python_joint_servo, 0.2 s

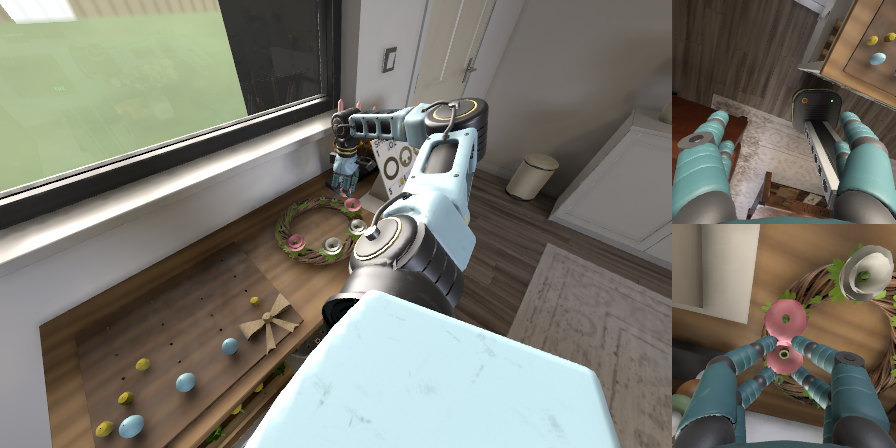R joints 45 105 -65 79 -75 74 66, 298 -662 113, 0 0 -100, 4 100 0, 14, tips 19 -15 130, 19 15 130, -19 16 130, -19 -15 130. L joints 119 81 -92 126 -70 108 -42, 345 305 283, 0 0 -100, 0 -100 0, 112, tips 19 66 131, 19 -66 131, -19 -66 131, -19 66 131. Torso joints 700. Base. Head -67 45. Camera 84 -76 582, 27 -65 -71, -92 -39 0
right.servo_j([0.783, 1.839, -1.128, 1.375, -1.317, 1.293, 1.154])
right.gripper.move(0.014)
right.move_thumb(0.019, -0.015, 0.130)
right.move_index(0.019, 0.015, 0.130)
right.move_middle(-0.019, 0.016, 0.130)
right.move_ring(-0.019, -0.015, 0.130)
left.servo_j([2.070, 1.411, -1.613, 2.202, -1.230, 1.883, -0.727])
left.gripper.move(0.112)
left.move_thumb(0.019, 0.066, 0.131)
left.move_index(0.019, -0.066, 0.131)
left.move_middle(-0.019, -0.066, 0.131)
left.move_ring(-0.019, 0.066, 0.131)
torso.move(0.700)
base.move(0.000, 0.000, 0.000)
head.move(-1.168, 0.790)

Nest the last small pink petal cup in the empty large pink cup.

right.servo_j([0.783, 1.839, -1.128, 1.376, -1.317, 1.293, 1.155])
right.gripper.move(0.001)
right.move_thumb(0.018, -0.011, 0.129)
right.move_index(0.020, 0.005, 0.126)
right.move_middle(-0.018, 0.008, 0.128)
right.move_ring(-0.018, -0.005, 0.126)
